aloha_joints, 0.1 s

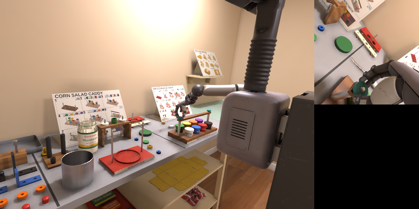R joints 108 74 70 114 -112 -58 47, 509 -251 1003, -1 0 -100, 100 0 -1, 22, tips 12 22 104, 20 56 105, 5 57 105, -8 36 47. Torso joints 807. Base. Camera -129 590 1317, 69 -69 -23, -69 -72 6
[1.890, 1.299, 1.215, 1.989, -1.958, -1.020, 0.815, 0.27, 0.012, 0.022, 0.104, 0.020, 0.056, 0.105, 0.005, 0.057, 0.105, -0.008, 0.036, 0.047, 0.807, 0.000, 0.000, 0.000]

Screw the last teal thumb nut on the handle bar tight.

[1.875, 1.150, 1.224, 2.003, -2.134, -1.381, 1.513, 0.09, 0.015, 0.035, 0.101, 0.019, 0.050, 0.104, 0.005, 0.051, 0.103, -0.009, 0.036, 0.046, 0.806, 0.000, 0.000, 0.000]
